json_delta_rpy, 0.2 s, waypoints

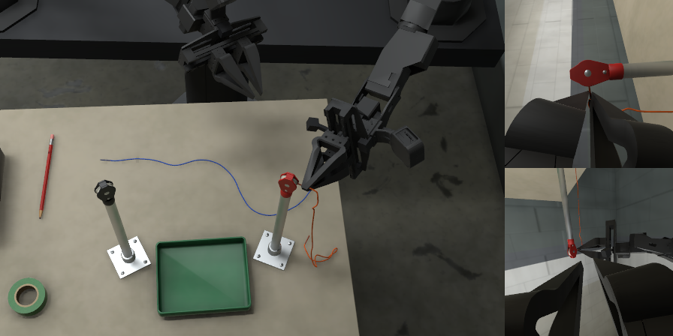R 444 67 279, 83 55 -11, -56 82 -16, 14. L 612 147 291, 81 -59 0, 19 26 -95, 3. Camera 1031 22 1178, -45 4 -89, 1 100 4

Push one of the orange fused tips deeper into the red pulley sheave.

{"right": {"rotation": {"roll": -0.1, "pitch": 0.0, "yaw": -0.1}}, "left": {"position": {"x": 0.0, "y": 0.0, "z": -0.2}, "rotation": {"roll": -0.7, "pitch": 0.6, "yaw": -0.1}, "grip": 0.00}}
